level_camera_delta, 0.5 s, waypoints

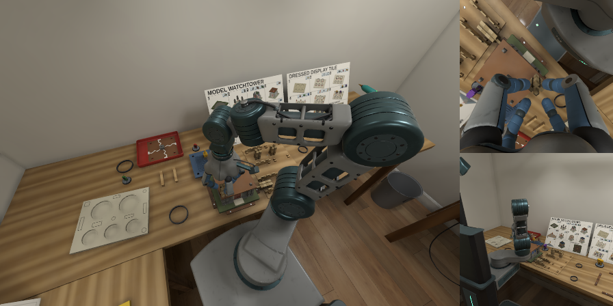R -21 535 318, -1 100 0, -94 0 -35, 38, tips 0 -29 157, 29 0 157, 0 29 157, -29 0 157. Base. Camera 705, 0 76 65, 100 0 0

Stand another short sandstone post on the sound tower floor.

R544493568500500500501t500499500i500500500m500501500r500500500 B500500500
